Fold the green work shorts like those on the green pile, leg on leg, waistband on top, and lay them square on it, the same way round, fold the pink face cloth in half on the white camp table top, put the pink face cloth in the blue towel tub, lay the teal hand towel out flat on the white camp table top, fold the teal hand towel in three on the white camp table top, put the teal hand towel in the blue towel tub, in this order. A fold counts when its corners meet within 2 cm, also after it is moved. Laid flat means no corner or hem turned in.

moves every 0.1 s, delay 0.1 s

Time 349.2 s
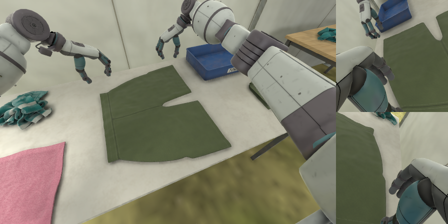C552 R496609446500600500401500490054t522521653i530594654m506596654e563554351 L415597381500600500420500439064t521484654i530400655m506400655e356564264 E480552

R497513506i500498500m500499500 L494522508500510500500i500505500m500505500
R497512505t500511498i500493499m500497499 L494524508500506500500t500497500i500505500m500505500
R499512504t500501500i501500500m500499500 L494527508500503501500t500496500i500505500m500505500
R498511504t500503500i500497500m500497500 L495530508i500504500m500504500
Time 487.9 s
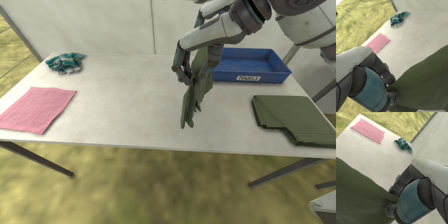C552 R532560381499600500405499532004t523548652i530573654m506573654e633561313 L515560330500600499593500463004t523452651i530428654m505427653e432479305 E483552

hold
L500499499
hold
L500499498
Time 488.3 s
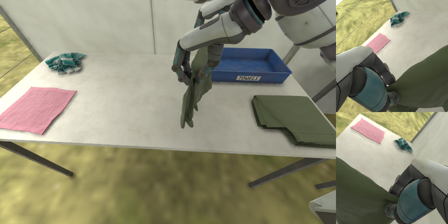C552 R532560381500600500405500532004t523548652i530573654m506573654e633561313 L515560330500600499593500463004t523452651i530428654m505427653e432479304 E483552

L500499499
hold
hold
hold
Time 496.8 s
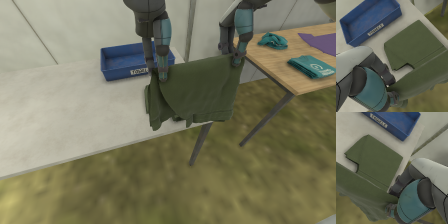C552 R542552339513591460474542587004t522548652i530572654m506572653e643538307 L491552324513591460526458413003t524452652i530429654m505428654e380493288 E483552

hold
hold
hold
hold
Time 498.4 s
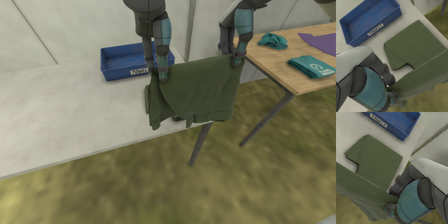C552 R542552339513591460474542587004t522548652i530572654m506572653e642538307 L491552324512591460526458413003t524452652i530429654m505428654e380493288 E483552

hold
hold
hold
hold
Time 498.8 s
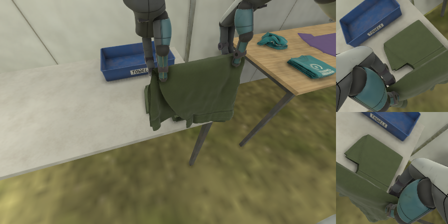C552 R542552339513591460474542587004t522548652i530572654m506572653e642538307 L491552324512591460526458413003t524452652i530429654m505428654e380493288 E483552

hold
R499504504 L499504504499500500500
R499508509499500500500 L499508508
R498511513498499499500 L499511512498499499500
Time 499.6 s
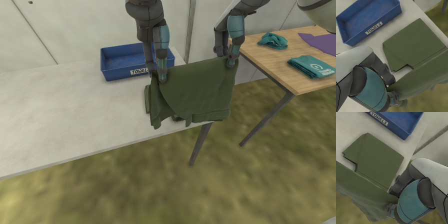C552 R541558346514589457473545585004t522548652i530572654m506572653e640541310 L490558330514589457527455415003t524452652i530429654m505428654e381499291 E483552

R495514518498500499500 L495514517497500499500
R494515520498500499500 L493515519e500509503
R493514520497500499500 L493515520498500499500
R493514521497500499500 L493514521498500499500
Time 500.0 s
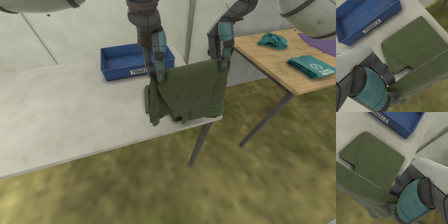C552 R539563353515587454473549583004t522548652i530572654m506572653e636544313 L488563337515587454527451417003t524452652i530429654m505428653e381503293 E483552

R494515522498500499500 L493515521498500499500
R494516522498500499500 L493515522497500499500
R493516522498500499500e487503511 L493516522497500499500
R493516523497500499500e491495509 L492517522497499499500
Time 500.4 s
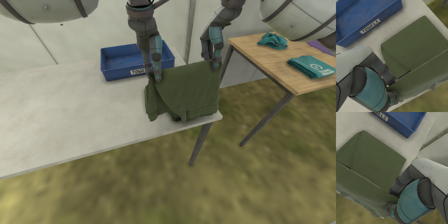C552 R536569362516585450474553581004t522548652i530572654m506572653e631547319 L486570346516585450526447419003t524452652i530429654m505428653e382508295 E483552

R493517523497500499500e489494510 L493518522498499499500
R493518522498500499500e489502509 L493518522498500499500
R494520521498500499500e488506509 L493519522497500499500
R494520522497500499500 L493520522497500499500
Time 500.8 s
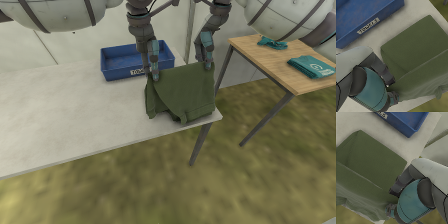C552 R533578373518582445475557578004t522548652i530572654m506572653e624547324 L482578357517582446526443422003t524452652i530429654m505428653e385516299 E483552

R494520522497500499500 L493520521498500499500
R493521521498500499500 L493521520498500499500e508512507
R493521520498500499500 L493520520497500499500e509511507
R494520520498500499500 L494520520497500499500e509514507
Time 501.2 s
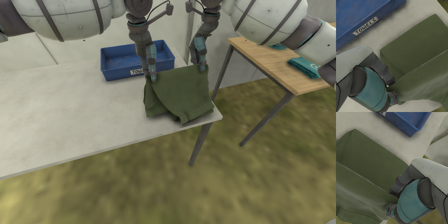C552 R531586381519579442476561575004t522548652i530572654m506572653e619550328 L480586364518580442525439424003t524452652i530429654m505428653e387521301 E483552

R494521520497500499500 L494521519498500499500e509514507
R494519520498500499500 L494520519498500499500e509512506
R494518519498500499500 L494519519498500499500
R495519517498500499500 L495520517498500499500
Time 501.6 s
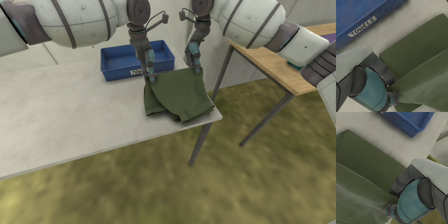C552 R528595389520576438477565573004t522548652i530572654m506572653e611553332 L477595373519577439524436427003t524452652i530429654m505428653e391526304 E483552

R495519517498500499500 L495519517498500499500
R496518516 L495517516498500499500
R496517515499500500500 L495517515
R496516514498500500500 L495516514499499500500
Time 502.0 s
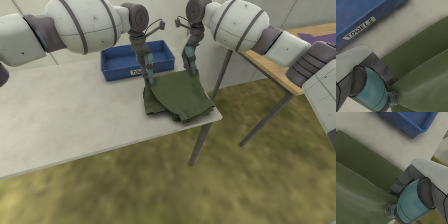C552 R526603397521574436478567570004t522548652i530572654m506572653e604556336 L475603380521574436522432430003t524452652i530429654m505429653e397533307 E483552

R496515514498500499500 L496515513498500500500
R496514513 L496515512
R496513512499500499500 L496513512499500499500
R497512510 L497512510e509505505
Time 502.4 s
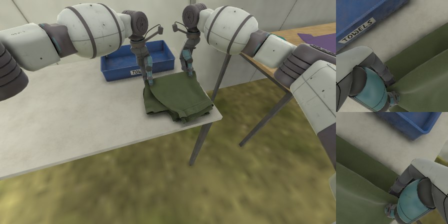C552 R524609402521572434478570568004t522548652i530572654m506572653e597558338 L473609386521572434522431432003t524452652i530429654m505429653e402537309 E483552

R498510508 L497510508499500500500
R499506505500500500500 L498506505
Re498496501
hold
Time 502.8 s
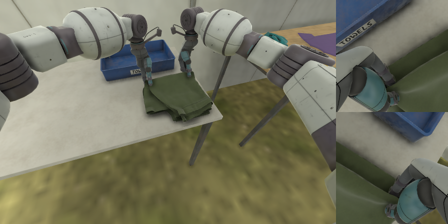C552 R523613406521571433478571567004t522548652i530572654m506572653e593559340 L472613389522571433522429433003t524452652i530429654m505429653e405539311 E483552

hold
hold
hold
L500500501
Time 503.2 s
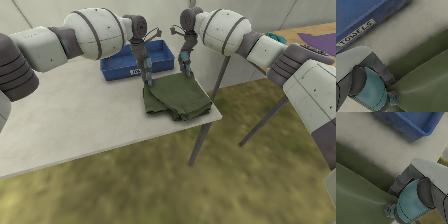C552 R523613406521571433478571568004t522548652i530572654m506572653e593559340 L473613389521571433522429433003t524452652i530429654m505429653e405539311 E483552

L500500501
L500500501
hold
hold
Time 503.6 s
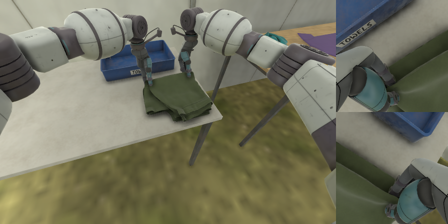C552 R523613406521571433478570568004t522548652i530572654m506572653e593559340 L473613390521571433522429433003t524452652i530429654m505429653e406539311 E483552

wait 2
R500501502499499499500 L499501501
R499502503 L498502503499500499500
R498503505499500500500 L497504504
R498504506498500500500 L497504505498500499500
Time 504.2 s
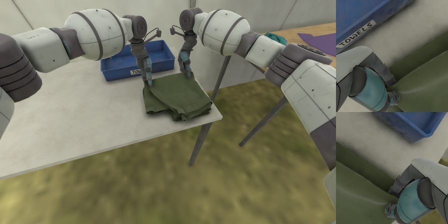C552 R522614407522570432478571567004t522548652i530572654m506572653e591559341 L472614391522570432521429433003t524452652i530429654m505429653e406540311 E483552

R498505506498500499500 L498504505
R498505506 L498504505498500500500
R498504505499500499500 L497504505
R498503505498500499500 L498504505499500499500
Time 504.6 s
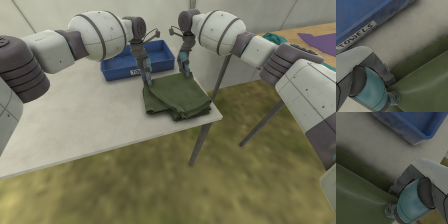C552 R522615409523568431479573565004t522548652i530572654m506572653e587559342 L471615393522568430521427435003t524452652i530429654m505429653e410541312 E483552

R498503505 L498504505499499499500
R498503504499499500500 L498503504
R500502502 L499501502499500500500
hold
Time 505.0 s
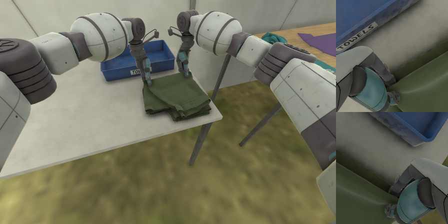C552 R521617411523567429479575563004t522548652i530572654m506572653e583559343 L470617394524567430521426436003t524452652i530429654m505429653e412543313 E483552

hold
R500500500
Rt502519493i499486495m500494498 Lt500481493i499514495
R500500500501500500500t501517494i499487495 L499499500502500501500t500484495i499512496m501505499
R500499500503501501500t501516495i500488496 L499499500503500501500t500485495i500511496m501504499
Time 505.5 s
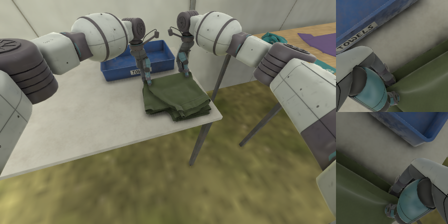C552 R521617411523567429479574563004t522548652i530572654m506572653e583559343 L470617394523567429521425437003t524452652i530429654m505429653e413543313 E483552

R500498500503501501500t501511496i500491497m500496499 L499498500503500501500t499490497i500508497m501503499
R500499500503500501500t500501499i500497499m500501500 L500499500503500501500t498498500i500502499m500500499
R500499501503500501500t499494501i500503500m500504501 L500499501503500501500t498506501i500496500m500496500
R500499501503500501500i500502500m500502500 L499499501503500501500t498505501i500498500m500498501
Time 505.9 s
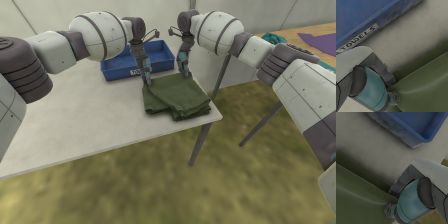C552 R521616411522570432478572566005t522547652i530572654m506572654e586560342 L470616395522570432522429433004t523453653i530429654m506428654e410542313 E483552

R499499501503500501500t500492501i500506500m500505500 L499499501503500501500t498508500i500494500m500495501
R499499501504500501500t500495500i500503500m500502500 L499499501504500501500t499504500i500498500m500499500
R500499502506501502500t500495500i500505500m500504500 L500499502505500502500t499506500i500495500m500496500
R500499503507501502500t500499500i500501500m500501500 L500499502507500503500t500501500i500499500m500499500
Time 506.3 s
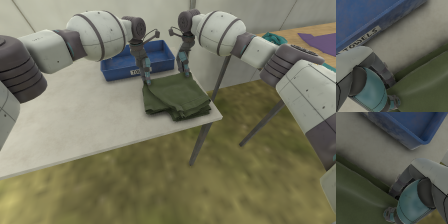C552 R520616412521573436477568570018t521539653i530577654m506577654e588560341 L470616395521574436523432430017t521461653i530423655m506424655e408541312 E483552

R499498504508500503500t500499500i500501500m500502500 L499499504509500503500t500502500i500498500m500497500
R497498506509500504500 L497498506510500503500e489491497
R497499508510500504500 L497498508510500503500e491490497
R497500508510500503500t500499500i500501500m500501500e513499495 L498499508510500503500i500499500m500499500e492492497
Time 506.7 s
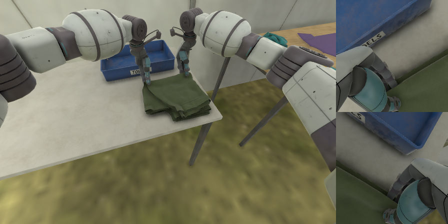C552 R520616414518581445475558578022t521537653i530579654m506579654e594560339 L469616398518582445526443422021t521463653i530421655m506421654e404538310 E483552

R498499509510500503500 L498499509510500503500t500501500i500499500m500499500e492493496
R498499508510500503500t500499500m500501500 L498499508510500503500i500499500m500499500
R498500506510500504500t500499500i500501500 L498499506510500503500i500499500m500499500
R499499504510500504500t500498500i500502500m500502500 L498499504509500503500t500501500i500499500m500499500
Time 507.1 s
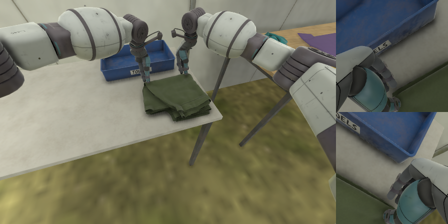C552 R518616418514589457473545585023t521536653i530580654m506580654e598560337 L468616402514590458528456415023t521464653i530420655m506420654e401535309 E483552

R500494503509500503500 L499495503509500503500t500502500i500498500m500498500
R499490501507500502500t500498500 L500490502508500502500i500499500m500499500
R500485501507500502500i500501500m500501500 L499484501507500502500t501502500i500498500m500498500
R500481501507500503500t500498500i500502500m500502500 L499481501507500502500e493484496
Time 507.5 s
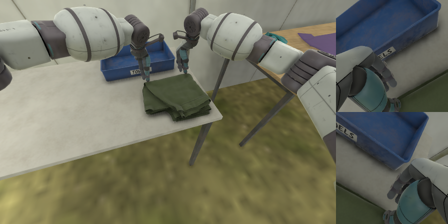C552 R518614420510595469471532590027t521534653i530582654m505582654e604561335 L467614404510595470529468410026t521465653i530419655m506418655e397532307 E483552

R500478500507500503500 L500478500507500503500t500502500i500498500m500498500e494483496
R501477500507500502500 L500476500507500503500e493484495
R500476499507500502500t500498500i500502500m500502500 L501476499506500502500t500502500i500498500m500498500e494483495
R500477498505500502500 L501477498505500501500i500499500m500499500
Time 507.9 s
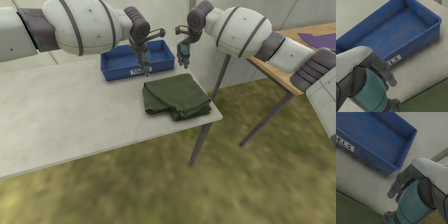C552 R518604421507598481470520593031t521533653i530584654m505584654e610558332 L467603404506598482530481407030t521467653i530417655m506416655e393523305 E483552

R501475497504500502500t501497500i500502500m500502500 L501476497504500501500t500503500i500497500m500497500
R502476494503500501500t501498500 L502476494503500501500t500501500i500499500m500499500
R503474491503500501500t500497500i500502500m500502500e511490495 L503475491503500501500t500503500i500497500m500497500
R504473488503500501500t500499500e512488495 L504473488503500501500t500501500i500499500m500499500
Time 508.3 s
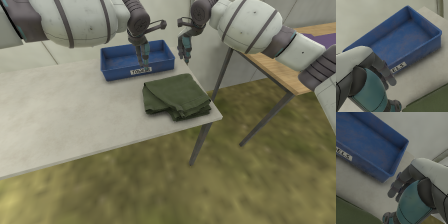C552 R518595420504599487470514594035t521530653i530585654m505586654e613556331 L467595403505599487531486406035t521469653i530414655m506414655e391519303 E483552

R504472486503500501500t500497500i500503500m500503500e513489494 L504471486503500501500t500504500i500497500m500497500e493479494
R504473486503500501500t500498500e511491494 L504473486503500501500t500503500e495480493
R503482492 L503482492
R501495497 L501495497
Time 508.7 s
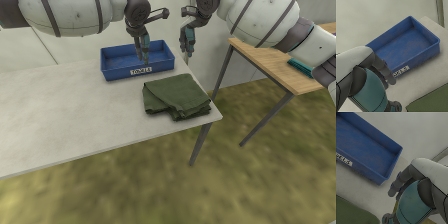C552 R520583414503600492469509595040t521528653i530588654m505588654e618551328 L469583398503600492531492405040t521472653i530412655m506412655e389511300 E483552

hold
hold
hold
hold
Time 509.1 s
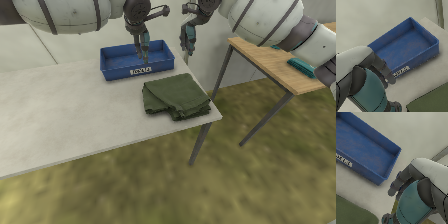C552 R520582414503600492469509595041t521527653i530589654m505589655e619551328 L469582397503600492531492405041t521473653i530411655m506411655e388510300 E483552

R500498499 L501498499
L501499499
hold
hold
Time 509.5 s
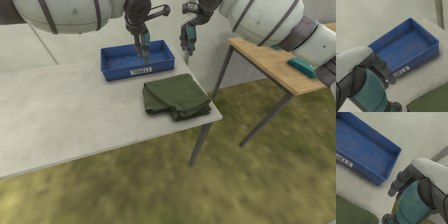C552 R520582414503600492469509595041t521527653i530589654m505589655e618551328 L469581397503600492531492405041t521473653i530411655m506411655e388510300 E483552

hold
R504502489500499500500 L502501489500501501500
R508504479501497501500 L504504478501502501500
R511505470501496501500 L506505469502503500500
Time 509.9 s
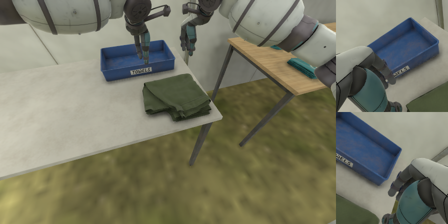C552 R520582412503600492469509595041t521527653i530589655m505589655e620551327 L470582395503600492530492405041t521473653i530411655m506411655e388510299 E483552

R512505466501496501500 L506505465501504500500e485497489
R513507462501495501500e530496475 L507507461501504501500e486495489
R515508460501494501500 L508508459501504501500e486496489
R517507458501494501500 L509508457501505500500e487500490
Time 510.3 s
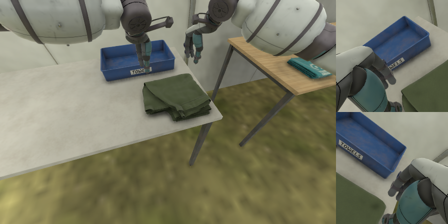C552 R525584398502600494463506593041t521527653i530589654m505589655e631551318 L472584381501600495526495403041t521473653i530411655m506411655e382509295 E483552

R517509457501494501500 L508508456501505500500e488499490
R516507458501494501500 L508508456501504501500
R515508458501494501500 L508508457501504501500
R514508461501495501500 L508508460501504500500e493501494
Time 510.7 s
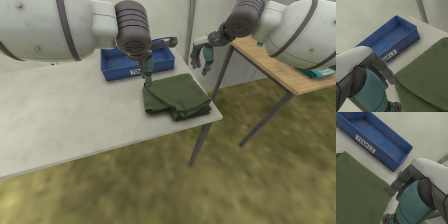C552 R532588380501600498455503589041t521527653i530589654m505589655e645548304 L476587362500600498519498402041t521473653i530411655m506411655e376509291 E483552

R513508465501496501500 L507508464501504500500e494501495
R512506470500496500500 L506506469500504501500e496501497
R510505476500496500500 L505506475500503501500e498502499
R505503486 L503503486e498500499
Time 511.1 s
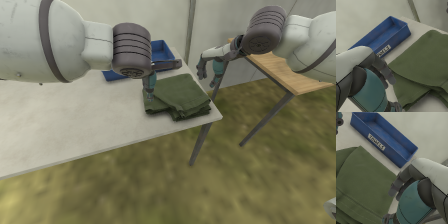C552 R538591364500600500448500586041t521527653i530589654m505589655e656542288 L479591346500600500513501401041t521473653i530411655m506411655e373510289 E483552

Le500500500
hold
hold
L500500500
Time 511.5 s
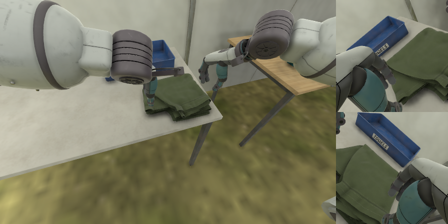C552 R539591361500600500447500585041t521527653i530589654m505589655e656542287 L479591343499600500512500401041t521473653i530411655m506411655e373510288 E483552

hold
R501500500
R501501501
hold
